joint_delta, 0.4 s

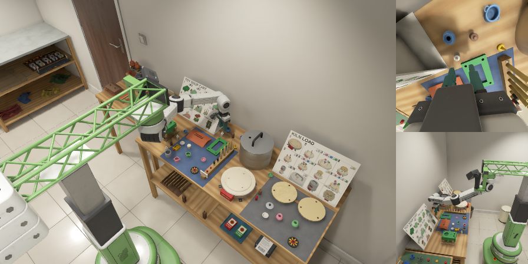R joints -34 73 94 57 -77 -78 -11, 921 7 909, -1 0 -100, -23 -97 0, 33. Torso joints 525. Base. Camera -230 -868 2305, 51 50 -71, 67 -74 -4

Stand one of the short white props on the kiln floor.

R526476508421499544557500 T502 B500500500
